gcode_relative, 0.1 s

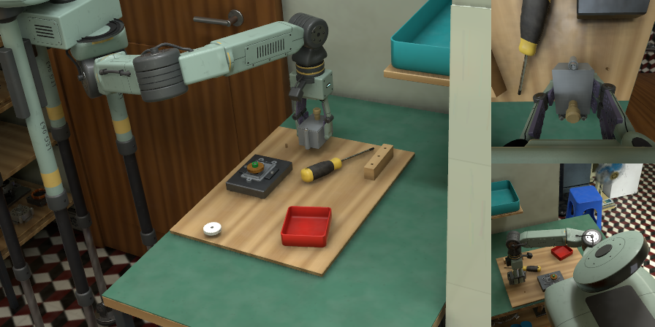R 684 167 67, 0 0 -100, -100 2 0, 51. Base. Camera 1503 -1283 1008, -49 70 -52, 85 52 -11

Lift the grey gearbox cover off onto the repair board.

G91 G1 X0.2 Y-0.1 Z-6.0 A0.0 B0.0 C0.0 S42.1
